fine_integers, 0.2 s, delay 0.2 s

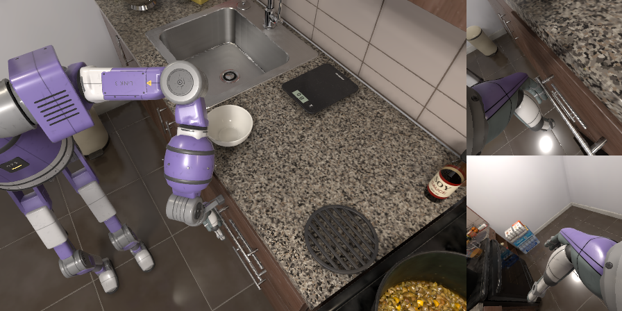R 476 -43 1186, 44 69 -57, 70 -66 -27, 96, tips 15 -12 123, 21 106 124, 4 106 125, -13 107 122. L 415 400 809, 50 19 -84, 86 -20 47, 45, tips 15 -17 124, 22 -77 126, 4 -77 125, -13 -77 121. Camera 780 269 1719, -51 28 -81, 53 85 -4
47597,-4301,118580,-22341,-7832,-9682,9600,1495,-1202,12307,2111,10563,12425,395,10631,12533,-1254,10666,12163,41459,40031,80937,21606,18517,7755,4527,1521,-1668,12437,2156,-7710,12581,407,-7679,12519,-1253,-7686,12110

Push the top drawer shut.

47614,-4277,118574,-22346,-7831,-9682,9600,1492,-1200,12307,2112,10562,12425,393,10631,12533,-1256,10666,12164,41507,43741,80931,21670,18460,7820,4571,1508,-1679,12437,2193,-7725,12484,410,-7684,12516,-1250,-7691,12107
